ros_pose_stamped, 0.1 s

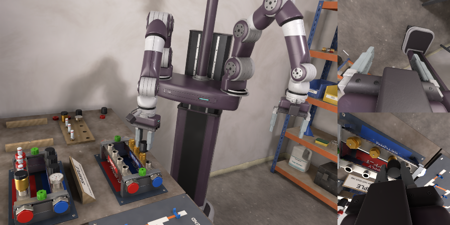R 453 -67 131, 0 0 -100, 2 100 0, 34. L 241 417 226, 0 0 -100, 0 -100 0, 94. Base. Camera 1235 276 600, -88 -30 -36, -35 93 10
right_pose: {position: {x: 0.4534, y: -0.0672, z: 0.1307}, orientation: {x: 0.010, y: 1.000, z: 0.002, w: 0.002}}
right_gripper: {position: 0.0340}
left_pose: {position: {x: 0.2412, y: 0.4171, z: 0.2264}, orientation: {x: 1.000, y: 0.000, z: 0.000, w: 0.001}}
left_gripper: {position: 0.0940}
base: {forward: 0.0000, left: 0.0000, turn_left: 0.000}

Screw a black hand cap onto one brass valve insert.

right_pose: {position: {x: 0.4542, y: -0.0683, z: 0.1290}, orientation: {x: 0.003, y: 1.000, z: 0.001, w: 0.001}}
right_gripper: {position: 0.0306}
left_pose: {position: {x: 0.2415, y: 0.4172, z: 0.2262}, orientation: {x: 1.000, y: 0.000, z: 0.000, w: 0.001}}
